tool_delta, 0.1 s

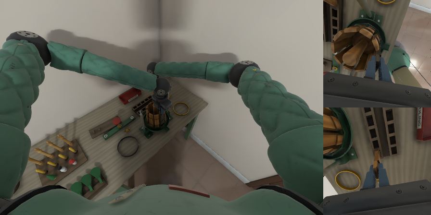R -51 712 697, 0 100 0, -68 0 73, 9. L 1 640 460, 1 100 0, 70 0 -71, 9. Base. Head 0 52. Camera 862, 0 79 61, 100 0 0

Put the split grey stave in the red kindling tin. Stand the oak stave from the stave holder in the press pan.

R501500462499499491491 L501500440500500500491 E500499
